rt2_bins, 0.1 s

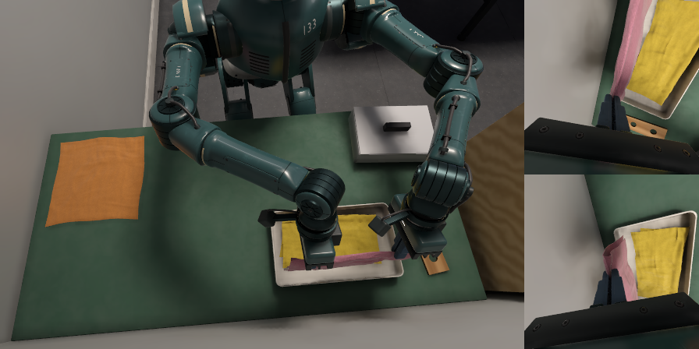R 637 -65 191, 41 -5 -91, -90 12 -42, 3. L 656 118 190, 40 -5 -91, -91 11 -41, 2. Base. Camera 652 -160 798, -34 6 -94, 21 98 -1

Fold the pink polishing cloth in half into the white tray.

0 137 127 125 128 126 128 242 139 127 125 127 124 127 245 128 128 128
